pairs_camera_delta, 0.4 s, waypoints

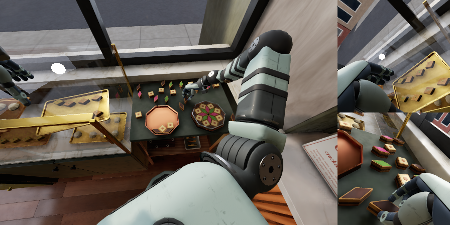R 109 -89 742, -21 74 64, -82 -49 30, 10, tips 13 24 105, 12 56 105, 5 36 60, -9 34 53. L -353 -61 299, 0 53 85, 50 74 -46, 81, tips 13 10 103, 18 -89 104, 3 -89 105, -11 -90 102. Base. Head -30 58. Camera 616, 0 -53 -85

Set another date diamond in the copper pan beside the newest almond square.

R: position x=-17 y=+17 z=-46 rotation rx=-0.1 ry=+0.4 rz=+0.7 grip=-10 thumb thumb_x=+0 thumb_y=+5 thumb_z=-1 index index_x=+0 index_y=-5 index_z=-1 middle middle_x=+0 middle_y=+0 middle_z=-3 ring ring_x=+0 ring_y=+1 ring_z=-2 | L: position x=+0 y=+0 z=+0 rotation rx=+0.0 ry=+0.0 rz=+0.0 | base forward=+0 left=+0 turn_left=+0.0
